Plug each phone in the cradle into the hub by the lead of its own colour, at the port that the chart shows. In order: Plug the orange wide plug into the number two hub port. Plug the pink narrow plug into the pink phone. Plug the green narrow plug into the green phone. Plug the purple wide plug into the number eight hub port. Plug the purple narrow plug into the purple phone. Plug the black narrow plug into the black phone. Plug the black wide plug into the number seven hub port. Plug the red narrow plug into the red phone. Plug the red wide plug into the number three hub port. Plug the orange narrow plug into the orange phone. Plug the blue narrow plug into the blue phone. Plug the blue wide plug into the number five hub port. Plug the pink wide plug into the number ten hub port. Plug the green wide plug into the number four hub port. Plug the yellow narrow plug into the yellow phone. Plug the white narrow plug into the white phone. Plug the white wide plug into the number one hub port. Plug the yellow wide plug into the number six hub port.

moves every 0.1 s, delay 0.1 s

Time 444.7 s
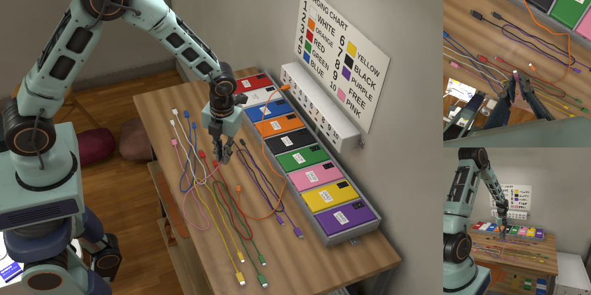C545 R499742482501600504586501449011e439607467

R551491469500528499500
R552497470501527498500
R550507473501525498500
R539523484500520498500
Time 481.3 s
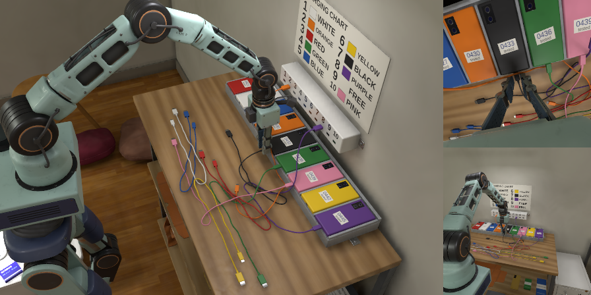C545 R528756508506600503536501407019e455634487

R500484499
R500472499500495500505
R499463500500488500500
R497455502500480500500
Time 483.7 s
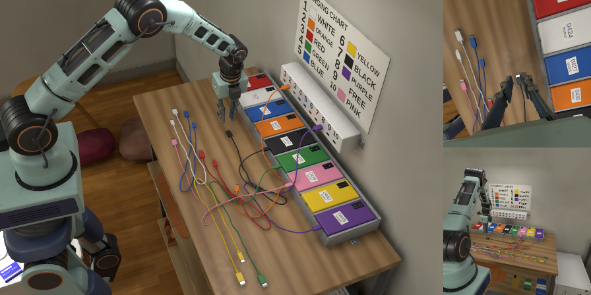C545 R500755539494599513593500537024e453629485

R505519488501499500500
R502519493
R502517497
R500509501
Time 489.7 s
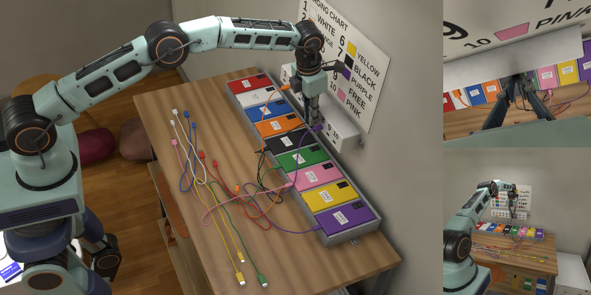C545 R560726507516599507536501407017e465646478

hold
R499498499
R497489499500499500500
R493480499500498500500
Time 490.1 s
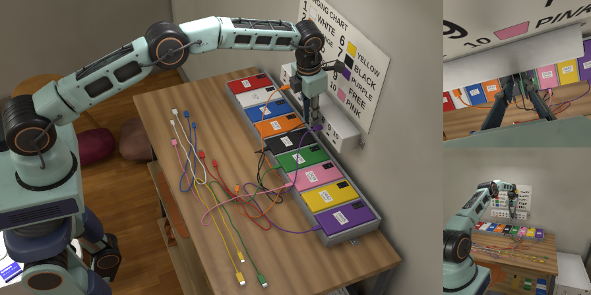C545 R560726507515599507536501407022e465646478

R480478499500493500500
R466482499499487501497
R453493499498479502500
R445507500498472503500
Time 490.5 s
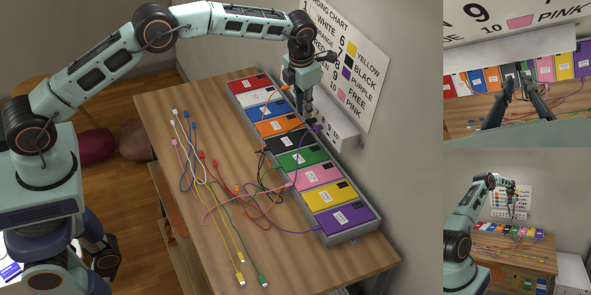C545 R552717506514599508546501411021e458632478

R444521500498467503500
R447528500497465503500
R449534500496464503500e488487497
R451535500496464503500
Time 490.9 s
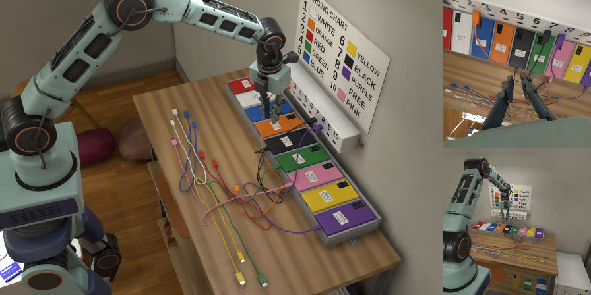C545 R528725506507599510582500442019e448617474

R452535500496465502500
R453535500497466501500
R456532501497471501500
R460530500497476501500
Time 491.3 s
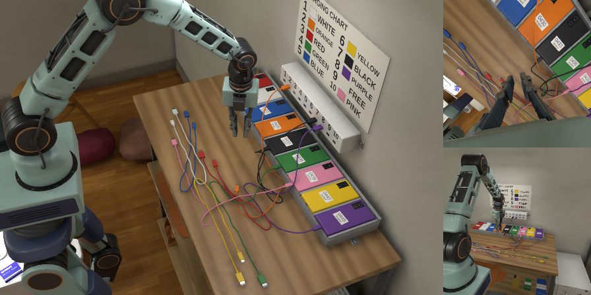C545 R507740506501600507600500492019e444614473

R467526501498483501500
R473522500499488500500
R482516500500493500500
R489512500
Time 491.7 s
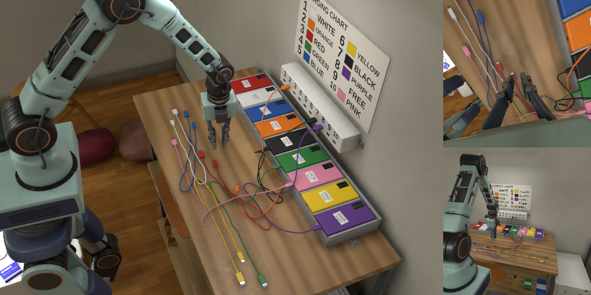C545 R491752506499600504598500521019e444614475

R495507500
hold
hold
hold
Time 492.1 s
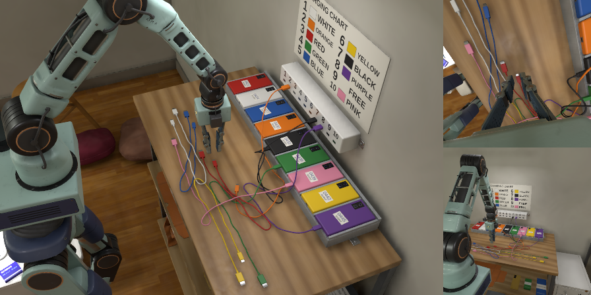C545 R488755506499600504597500523019e444614475

R502514488500498500500
R504527478499496500500
R504528483
R502519495500499500500
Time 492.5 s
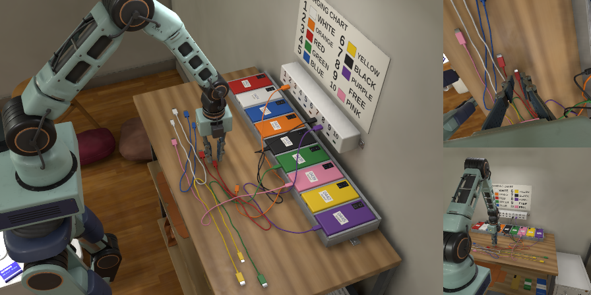C545 R489762500498600503597501526019e448618474

R499509500
R499503500
hold
hold
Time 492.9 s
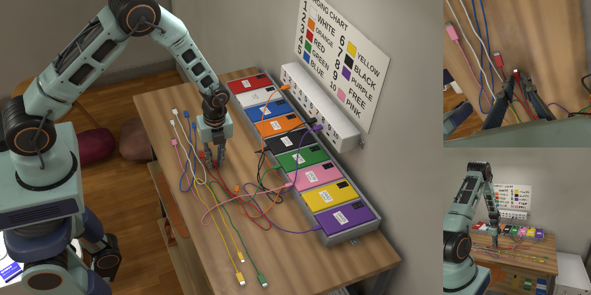C545 R489766500499600504596500526019e451621474

R500500500500500500490
R500500500500500500490
R500500500500500500491
R500500500500500500488
hold
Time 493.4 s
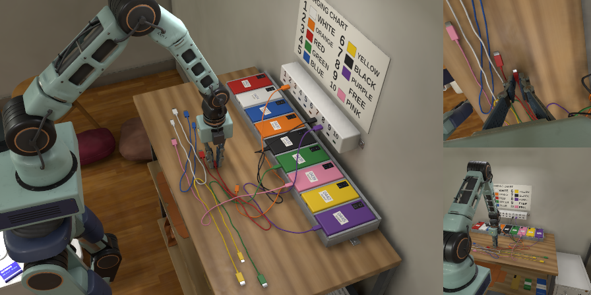C545 R489766500499600504596500526011e451621474

hold
hold
hold
R500489501
R500476503500501500500
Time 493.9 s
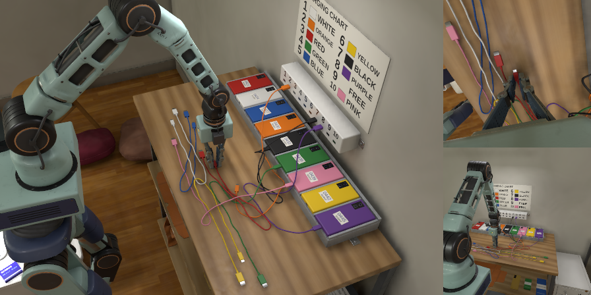C545 R489766500499600504596500526011e451621474

R499467511500507500500
R498465523500513500500
R497469540500519500500
R496478554500523501500e480499532
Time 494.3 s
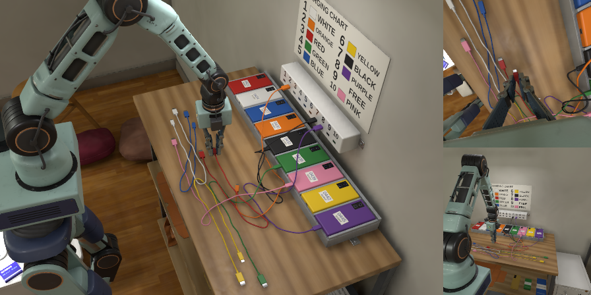C545 R489753505499600504599500517011e444613475

R495485560500527501500
R495488562501530500500
R495489562501533499500
R495489562501534499500
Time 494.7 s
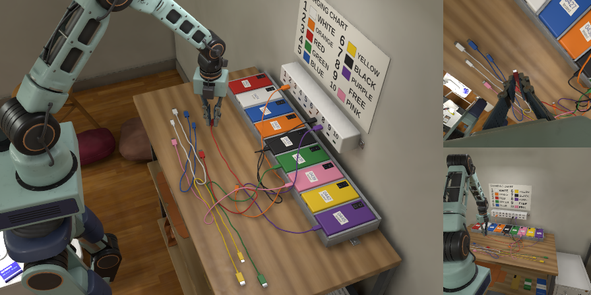C545 R487746526500600504598501483011e436615489

R495489562501533499500
R496490561501533499500
R497494562501532499500
R498503559501529499500
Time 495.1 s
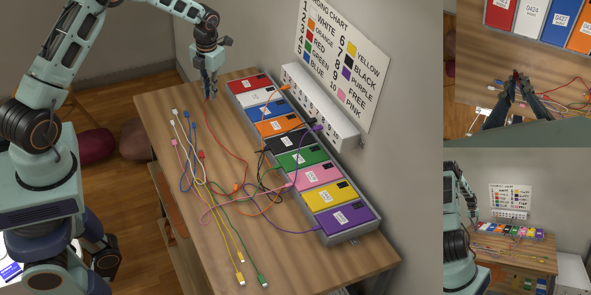C545 R485741553502600504578500437011e428623505

R504520545502525499500
R510535527502519499500
R515536514502513500500
R518530508501509500500
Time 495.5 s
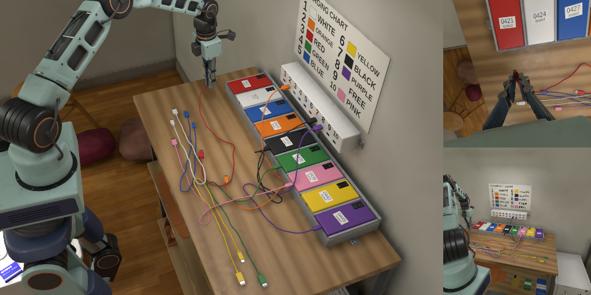C545 R486748577504600502544500410011e428640518

R518517505501505499500
R516507504
R510501502
hold
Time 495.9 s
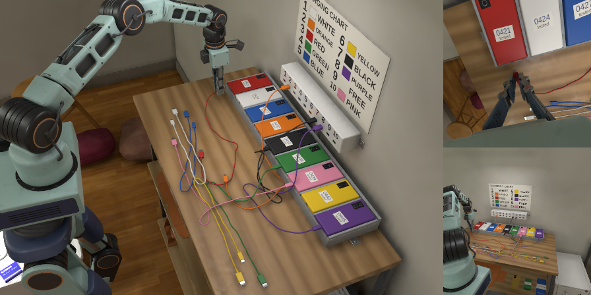C545 R493756580505600502536500407011e434652520

hold
hold
R504500502
R508500504
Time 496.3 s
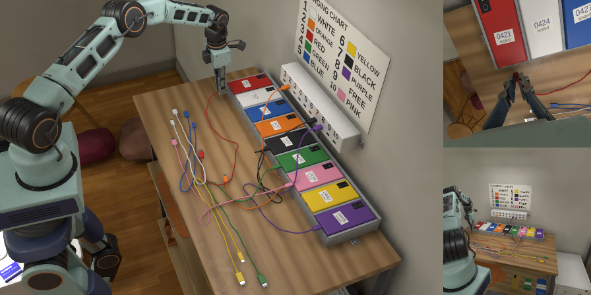C545 R494757580505600503536501407011e434653520

R509501504500499501500
R508501503
R507500503
R507500503
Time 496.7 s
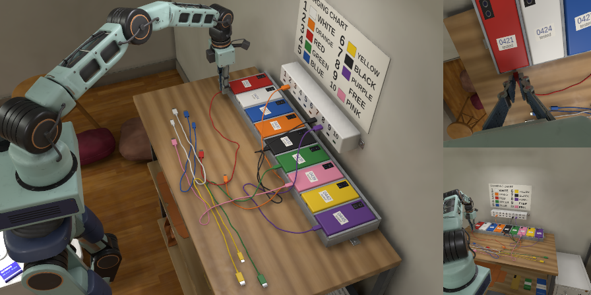C545 R498757581504600502537501407011e437659519

R508500503
R508500503
R507500503
hold
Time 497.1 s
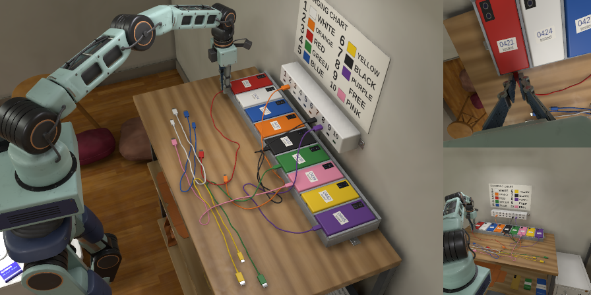C545 R499757582503600502537501407011e439663519

R500500501
R496500499
hold
R497500499
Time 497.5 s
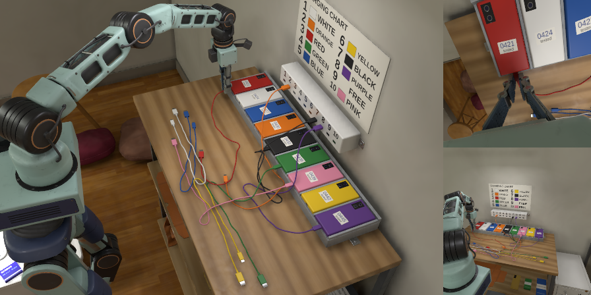C545 R499757582504600503537501407011e438660519

hold
hold
R498500499500500500510
R498500499500500500508
hold
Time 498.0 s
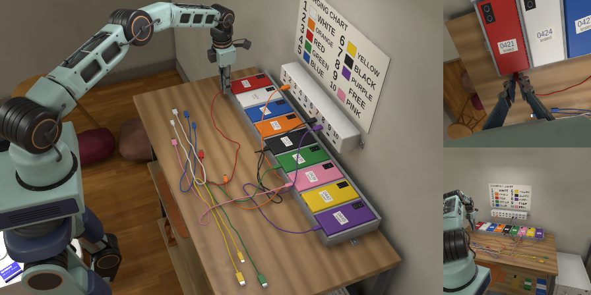C545 R498757582505600503537501407011e437659519

hold
R500494500
R499483500
R499470500500497500505
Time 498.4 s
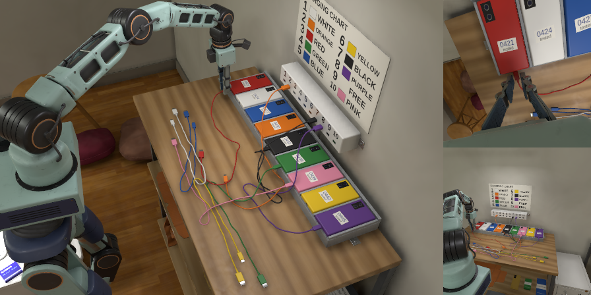C545 R498756581505600503537501407019e437658519

R499460500500491499500
R498453494500485499500e491467493
R495449485500479499500
R491463473501475499500
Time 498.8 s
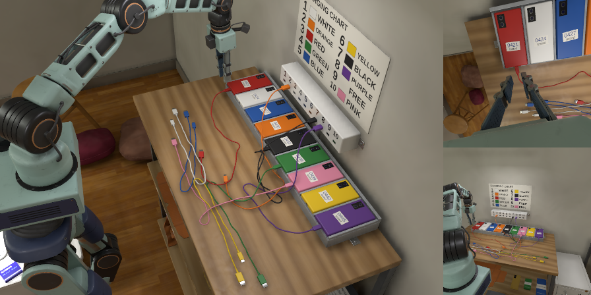C545 R497740581505600504548501413024e434646517

R488489459501473498500
R484513451501472498500
R482522449501470499500
R481526445501468499500
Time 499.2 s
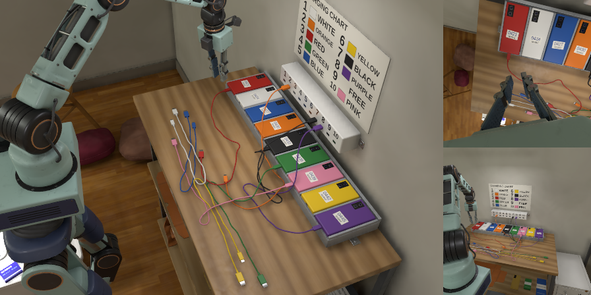C545 R492733565506599509579501438024e429624506

R482527446501469500500
R482526447501472500500
R483524452501476500500
R485521458501481501500
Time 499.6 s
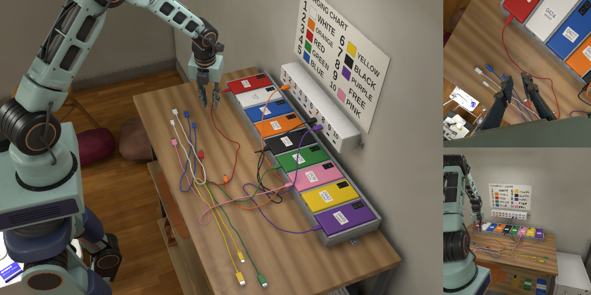C545 R485743544504599514597500475024e433614490

R488519464501486501500
R491515472500491501500
R493512481500495501500
R496509489
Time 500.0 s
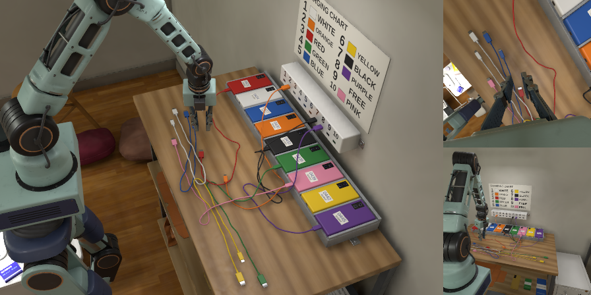C545 R479752525500599516600500502024e439612480

R498505495
R499502499499500500500
R500500500
hold
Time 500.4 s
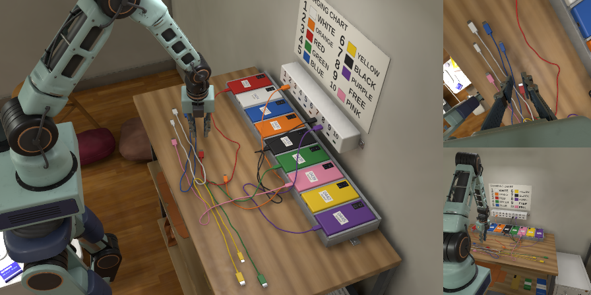C545 R477755523499599517600501504024e441613479

R503505498
R510518492500501500500
R514528489
R509526493
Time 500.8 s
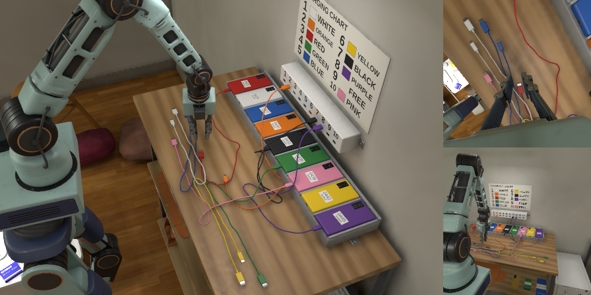C545 R478756522499599516600500504024e443615479

R501517498
R494507499
R491502499
R490501499
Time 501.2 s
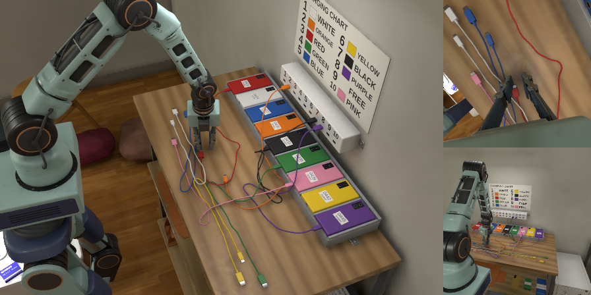C545 R481766519499599516600500503024e448620479

R492501495
R496501485
R500501477
R501501477
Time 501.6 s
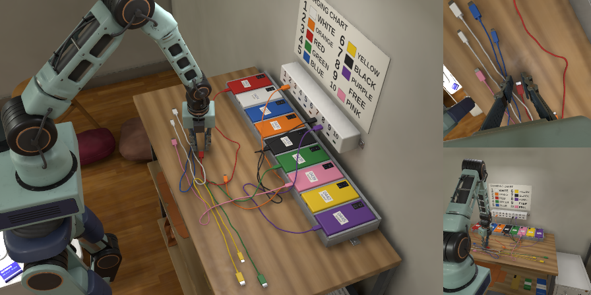C545 R478765517499599516600500503024e448619477

R501501484
R500501492
hold
hold
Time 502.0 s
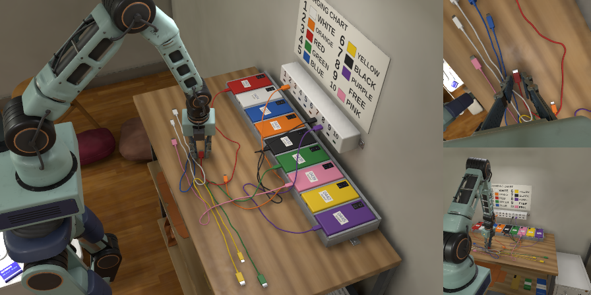C545 R478765510499599517600500503024e449618472

R500501499499500500490
R500501499499500500490
R500501500500500500490
hold
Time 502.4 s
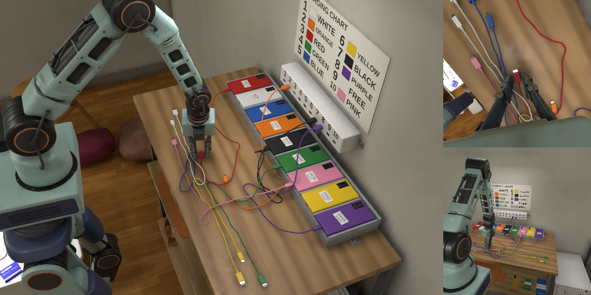C545 R478765510499599516600500503024e448618473

hold
hold
R500500500500500500481
hold
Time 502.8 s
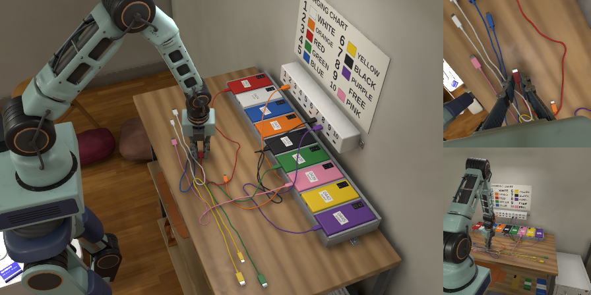C545 R478766509499599516600500503016e449618473

hold
hold
hold
hold
R501489500
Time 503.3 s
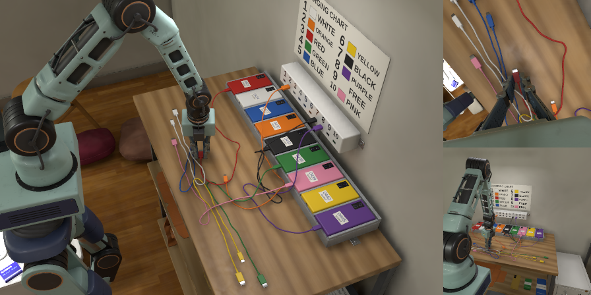C545 R478766509499599516600501503015e449618473

R502476501500501500500
R507464503500507500500e477479500
R516459507500513500500
R530457513500519500500
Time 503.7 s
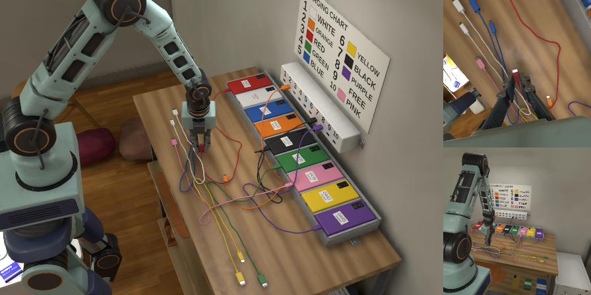C545 R479757510500599516600500499015e443612472

R541459517500524500500
R547464520501528500500
R550466521501531500500
R551466522501532499500
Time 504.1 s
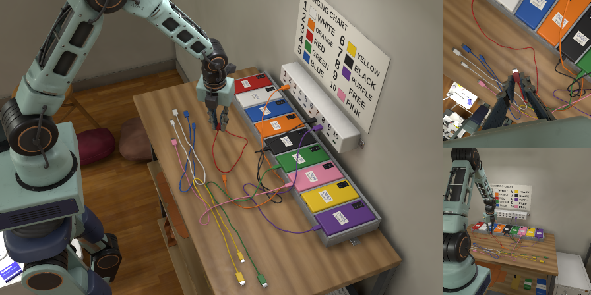C545 R496739517505599516594501465015e436608476

R549467521501532499500
R550467521501532499500
R549471520501529499500
R546484519501525498500
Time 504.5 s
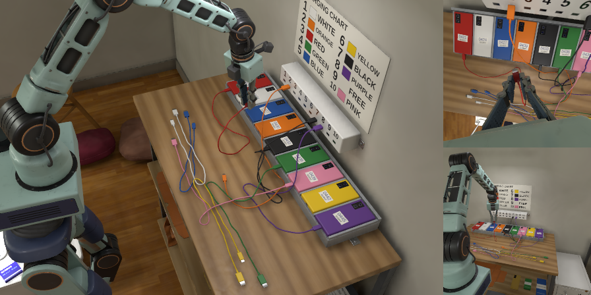C545 R515726525511599513570501429015e438615485

R540499517500520498500
R533513513500514499500
R525520510501509499500
R520514507
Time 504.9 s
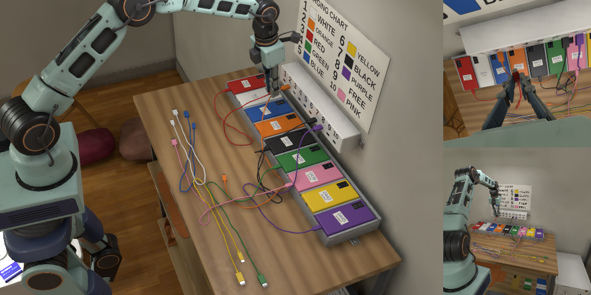C545 R534721533515599508542501409015e447630493

R516505506
R509501503
hold
R500500500
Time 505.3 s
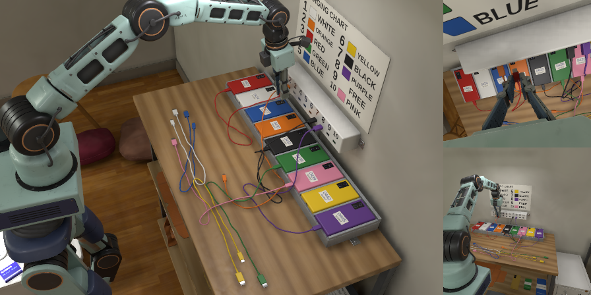C545 R542726536516598508536501407015e453638494

hold
hold
R505501502
R509501504499501500500
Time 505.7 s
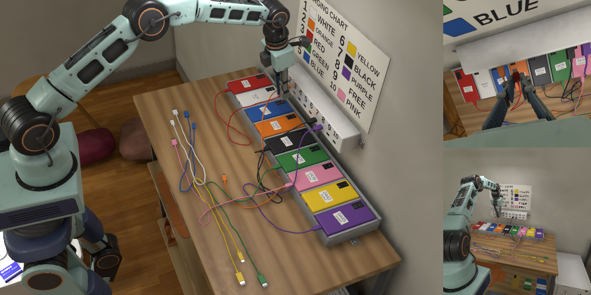C545 R542726536517598508536501407015e453638494

R510501504
R508500503
R507499502
R507499503501500499500
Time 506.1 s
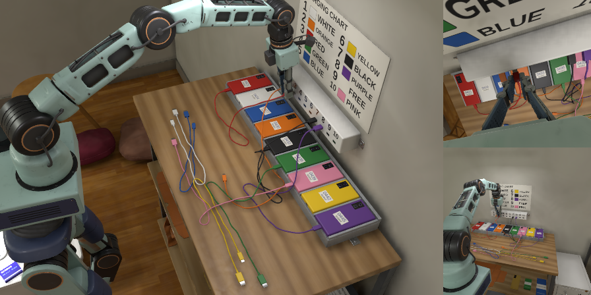C545 R546726537516598507536500407015e456645495

R509499504
R510499504
hold
hold
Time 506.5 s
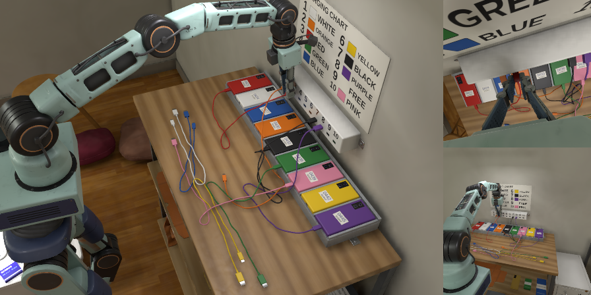C545 R547726538515599507536501407015e459650494

R502500501
R499500500
R498499499
hold
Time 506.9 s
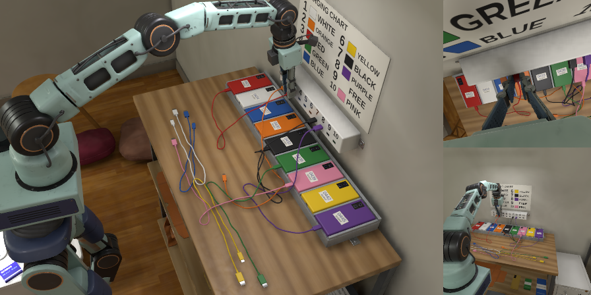C545 R548726538516598507536501407015e458648494

hold
R498499499500500500510
R498499499500500500507
hold
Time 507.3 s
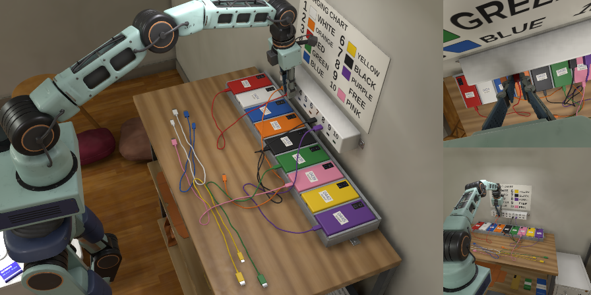C545 R547726538517598508536501407016e457646494

hold
R500499500
R498490499
R495481496499498500500
